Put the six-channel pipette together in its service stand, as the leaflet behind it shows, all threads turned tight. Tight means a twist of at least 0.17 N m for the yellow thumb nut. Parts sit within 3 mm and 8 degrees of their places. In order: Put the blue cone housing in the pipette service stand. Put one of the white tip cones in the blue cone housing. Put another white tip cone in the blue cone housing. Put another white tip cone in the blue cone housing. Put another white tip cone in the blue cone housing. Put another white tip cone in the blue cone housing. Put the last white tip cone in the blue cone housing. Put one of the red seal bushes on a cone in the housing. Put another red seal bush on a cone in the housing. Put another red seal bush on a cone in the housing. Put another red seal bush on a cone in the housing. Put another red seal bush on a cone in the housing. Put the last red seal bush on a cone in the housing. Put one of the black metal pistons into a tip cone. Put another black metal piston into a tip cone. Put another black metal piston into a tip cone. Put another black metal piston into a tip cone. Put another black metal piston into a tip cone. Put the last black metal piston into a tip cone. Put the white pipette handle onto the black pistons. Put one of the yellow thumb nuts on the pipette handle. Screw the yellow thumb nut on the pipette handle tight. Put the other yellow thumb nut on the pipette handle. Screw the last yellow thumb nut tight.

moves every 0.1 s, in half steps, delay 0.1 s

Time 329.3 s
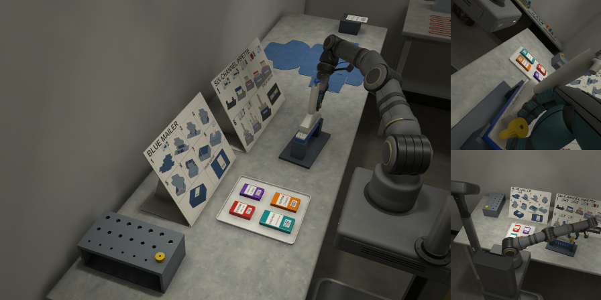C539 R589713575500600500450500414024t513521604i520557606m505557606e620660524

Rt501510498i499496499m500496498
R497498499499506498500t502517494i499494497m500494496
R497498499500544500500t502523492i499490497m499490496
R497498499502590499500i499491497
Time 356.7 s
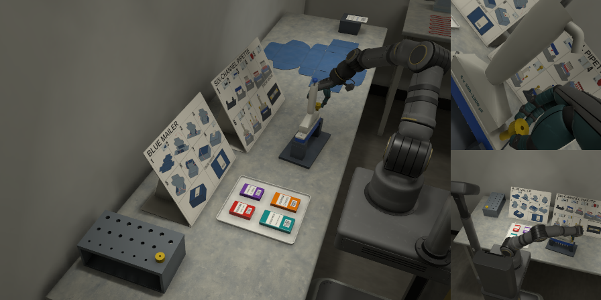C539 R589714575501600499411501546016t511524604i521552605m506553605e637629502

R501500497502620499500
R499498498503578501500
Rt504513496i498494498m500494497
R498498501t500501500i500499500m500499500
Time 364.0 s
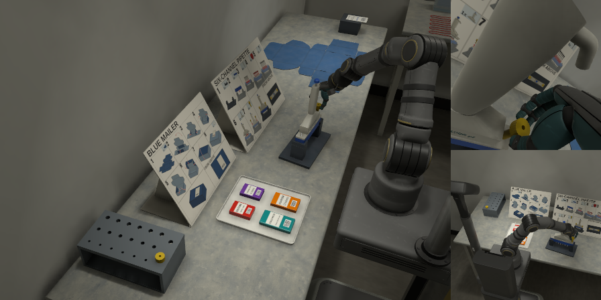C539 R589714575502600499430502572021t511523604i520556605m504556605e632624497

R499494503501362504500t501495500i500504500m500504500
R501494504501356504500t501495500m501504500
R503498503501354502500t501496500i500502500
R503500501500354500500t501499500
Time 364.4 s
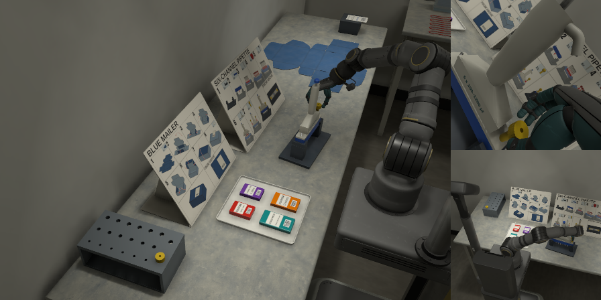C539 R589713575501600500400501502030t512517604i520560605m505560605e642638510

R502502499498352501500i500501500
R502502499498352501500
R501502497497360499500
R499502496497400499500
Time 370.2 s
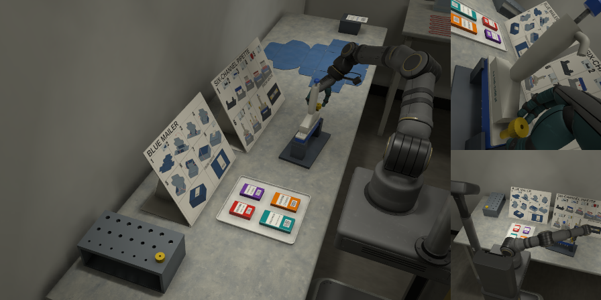C539 R589714575500600500404500473030t513518605i520560606m506561605e641646515

hold
Ri500501499
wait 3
R500498500t500505499i500498500m500497500
Rt500506500i500492501m500492501
Ri500490501m500490501
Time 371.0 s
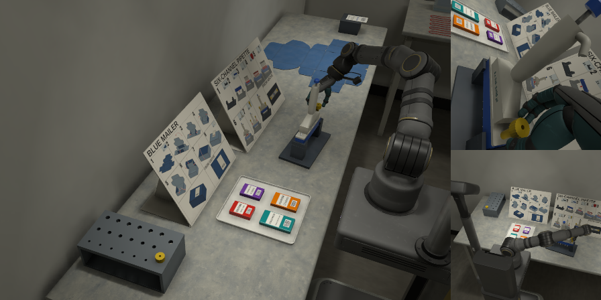C539 R589714575501600500404501472027t513520604i520560605m506559605e641646515

Rt500504500i500495500m500495500
Rt500501500
R500500500501504502500t501514496i499495498m499494497
R500500500501528502500t502525490i498489496m499488494
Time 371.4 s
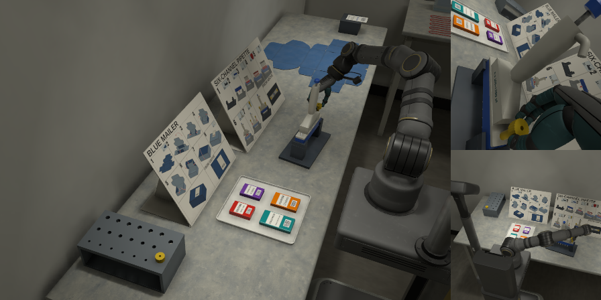C539 R589714575501600500404501472020t513522605i520554606m506555606e641645515

R498498501500556500500t504532486i498485494m499484492
R498498501500578500500t504530486
R498498501500588500500i497484494m499483492
R500498500500592500500i496485495
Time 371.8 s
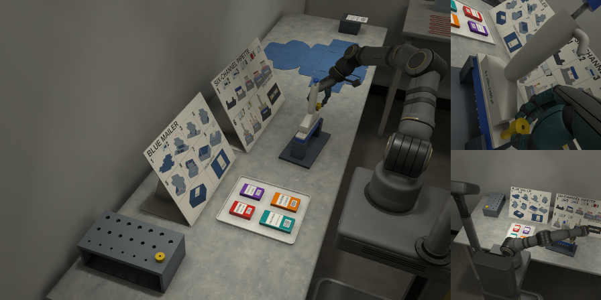C539 R589714575500600500400500502015t509526604i521552605m506555606e643638509

R502498499500594500500t509529487i496486495m498482491
R502498499500594500500
R503500501500594500500t512529486
R501500502500592500500t514529487
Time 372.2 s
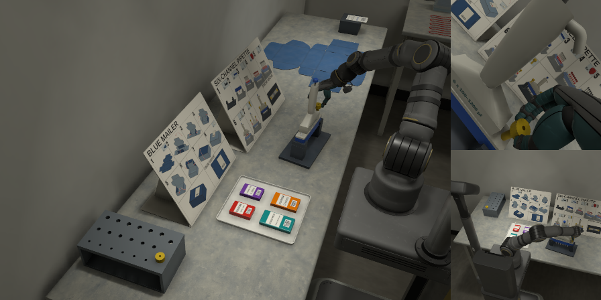C539 R589714575500600499411501546015t506526603i520552605m508554606e640630502

R501498502500588500500
R501496502502564499500
Rt516528487i498488495
R501498502502516499500
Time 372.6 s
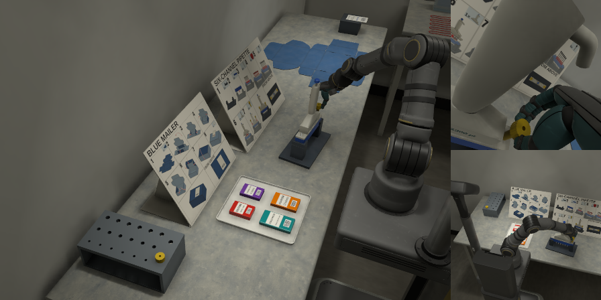C539 R589714575500600499444501583015t505526603i520551605m508554605e628622495

Rt517528488m496483492
Rt518528488
Rt518528487
Rt518528487i496488495
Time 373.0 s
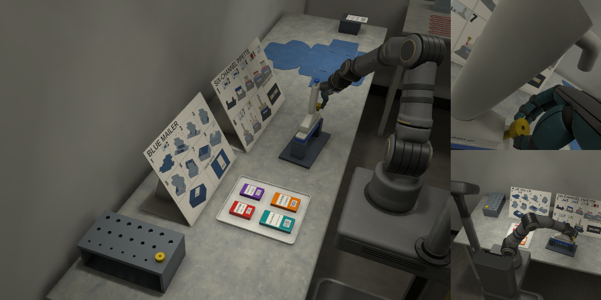C539 R589714575500600500447500585014t507525604i522551605m506553605e627621495

Rt509515496i498494498m499492497
Rt499500500i500499500m501500500
Rt499499500i501500500m501501500
Rt499499500i500501500m501502500
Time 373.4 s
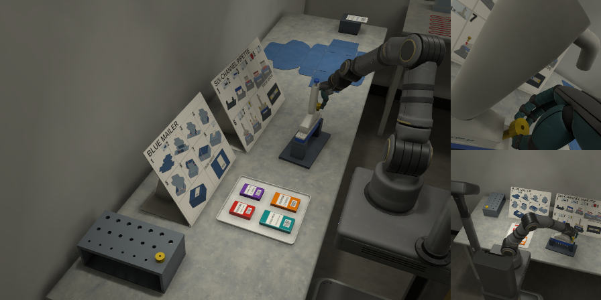C539 R589714575500600500447500585017t507524604i522552605m506554606e627621495

Rt500499500i500502500m500502500
Rt501498500i500503500m500503500
Rt503493500i499508500m500507500
Rt505494500i499507500m500505500
Rt505497500i498505500
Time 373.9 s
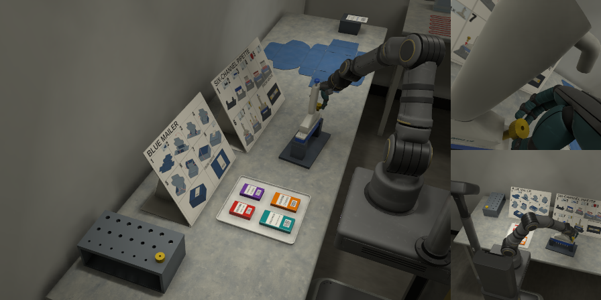C539 R589714575500600500447500585027t508519604i522558605m506560606e627621494

hold
R498496501t502500500
R498484501
R496466501
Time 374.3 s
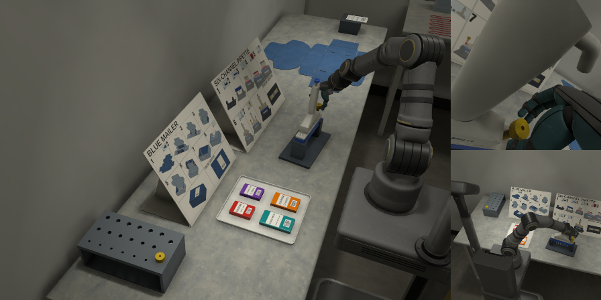C539 R589714575500600500448500585031t512517604i520561605m506561606e626621494

R489440511
R478418521
R466406530
R453402528500498500500
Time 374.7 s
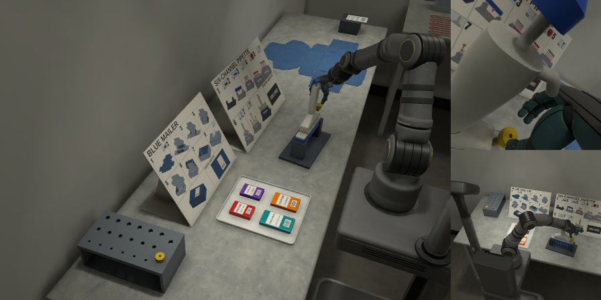C539 R587704577500600500448500585032t512517604i520561605m506561606e624619491

R437412504500492500500
R421428472500486500500
R407448439500480500500
R401462417500478500500
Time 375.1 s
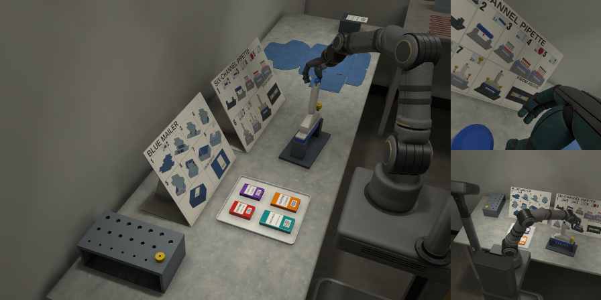C539 R577690577500600500444500583032t512517604i520561605m506561606e620617487

R399474405500476500500
R400480398498476501500
R401484394498476501500
R403488393500474500500
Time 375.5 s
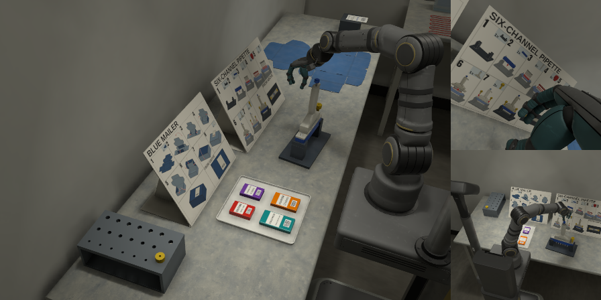C539 R561686562500600500433500574032t512517604i520561605m506561606e618615479

R402490391500474500500
R404492391500474500500
R404494391498476501500
R404496391498476501500
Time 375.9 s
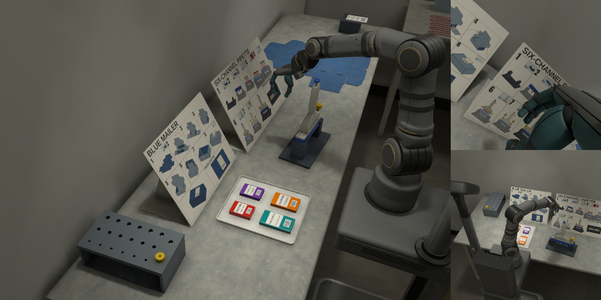C539 R545684544500600500423500564032t512517604i520561605m506561606e616613472

R406498390498474501500
R406498390500474500500
R408498389500474500500
R407498387500476500500
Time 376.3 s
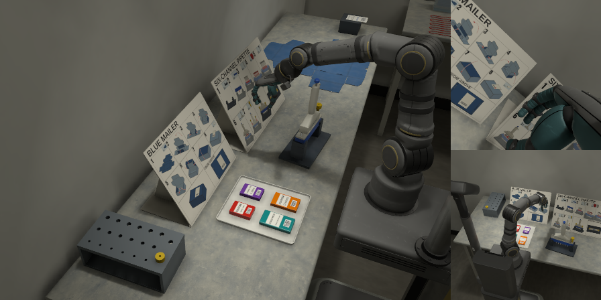C539 R530684526500600500415500553032t512517604i520561605m506561606e614613470

R407500387498476501500
R407500387498476501500
R408500389500474500500e466514528
R408502389500474500500
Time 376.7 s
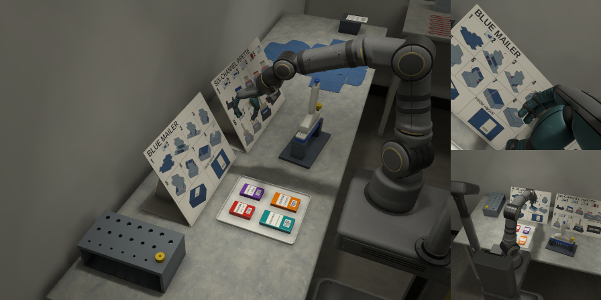C539 R515684507501600500409501541032t512517604i520561605m506561606e609615473

R408502389501474502500
R407504387499476503500
R409506387499476503500
R409508387498476501500
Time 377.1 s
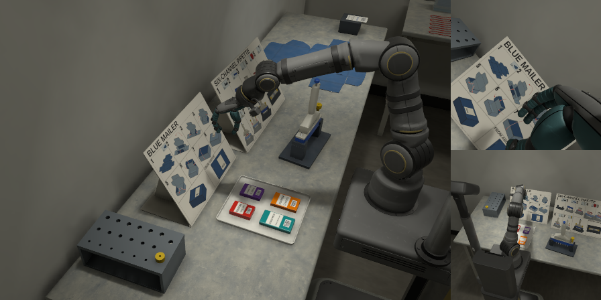C539 R500684489500600500404500527032t512517604i520561605m506561606e600618477

R411510388500476500500
R411510388500476500500
R411514388501476502500
R413518387501476502500
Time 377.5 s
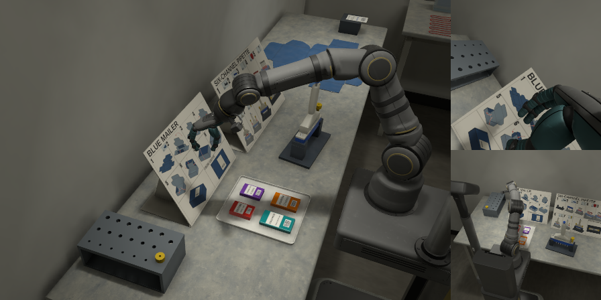C539 R486686470501600500401501514032t512517604i520561605m506561606e587625476

R415522387499476503500
R415528387498476501500
R420540389498478501500
R428552392500480500500
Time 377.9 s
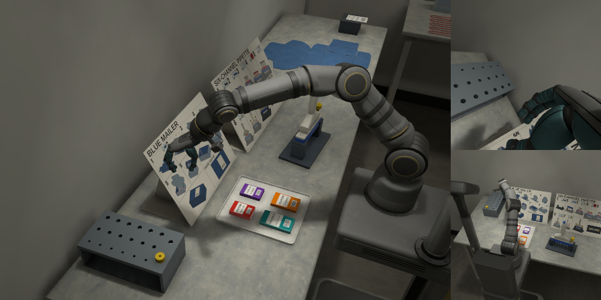C539 R472690451501600500400501500032t512517604i520561605m506561606e572637471

R448572406501486502500
R466588421
R484602427499496503500
R493606424
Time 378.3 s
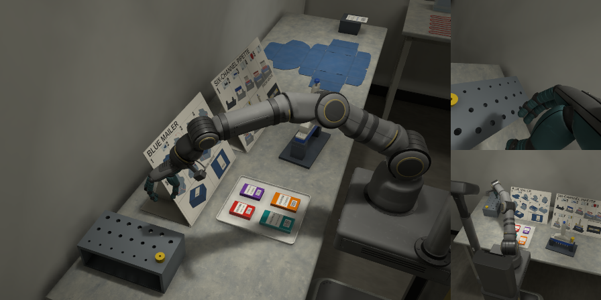C539 R464702436501600500400501493032t512517604i520561605m506561606e564649462

R497594412
R498576403
R499556406
R500544421
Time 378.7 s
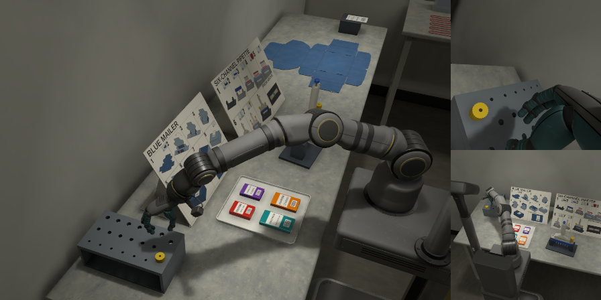C539 R463717421500600500400500492032t512517604i520561605m506561606e561658453

R500526449
R501514474
hold
hold
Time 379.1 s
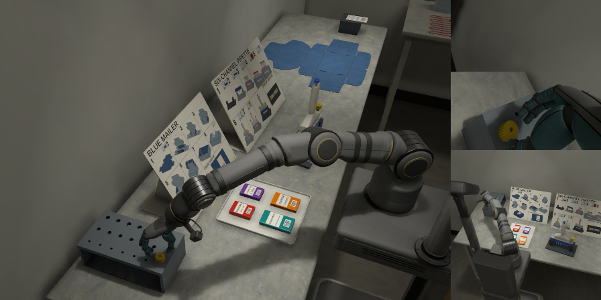C539 R463721413500600500400500492032t512517604i520561605m506561606e560662448

hold
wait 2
R501498504
R502496506
hold
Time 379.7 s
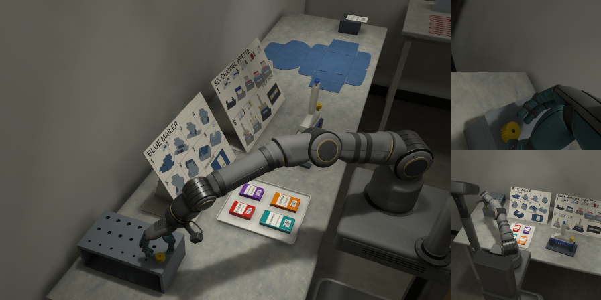C539 R463721413500600500400500492032t512517604i520561605m506561606e560662448

hold
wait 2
R502502499
R502508499
R502516499502500499500
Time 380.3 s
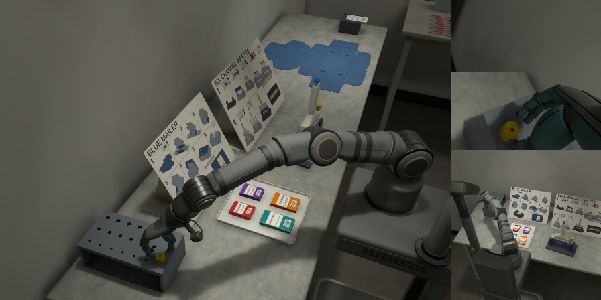C539 R463721413500600500400500492032t512517604i520561605m506561606e560662448

R500524500
R501522502
R501516502t500502500i500498500m499496499
R501510502t500504500i500495500m499494499
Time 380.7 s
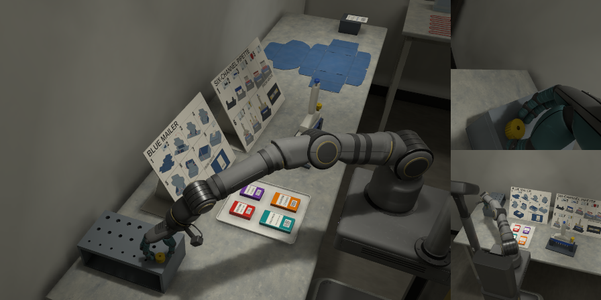C539 R463725413500600501400500492032t512517604i520561605m506561606e560664448

Rt500504500
Rt500504500i500495500m500496500
Rt500503500i500495500m500496500
Rt500503500i500495500m500496500
